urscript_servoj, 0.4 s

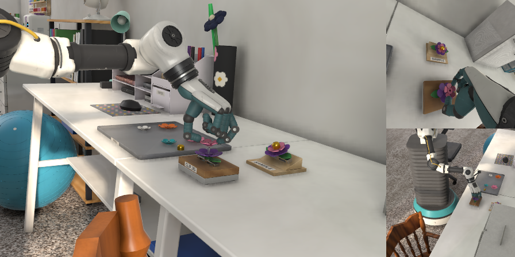R joints 11 43 79 14 -68 51, 443 -598 63, -5 0 -100, 60 -80 -3, 17, tips 17 24 107, 17 69 108, 6 44 67, -10 41 60, -21 40 54. Torso joints 332. Base. Camera -227 -1174 291, 72 66 -22, 69 -73 5
servoj([0.1853, 0.7510, 1.3836, 0.2456, -1.1789, 0.8883])
rq_move(209)
set_thumb([0.017, 0.024, 0.107])
set_index([0.017, 0.069, 0.108])
set_middle([0.006, 0.044, 0.067])
set_ring([-0.010, 0.041, 0.060])
set_little([-0.021, 0.040, 0.054])
set_torso([0.332])
set_base([0.000, 0.000, 0.0000])

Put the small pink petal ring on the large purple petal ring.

servoj([0.2006, 0.7313, 1.3480, 0.2325, -1.1629, 0.8689])
rq_move(248)
set_thumb([0.017, 0.025, 0.106])
set_index([0.018, 0.063, 0.106])
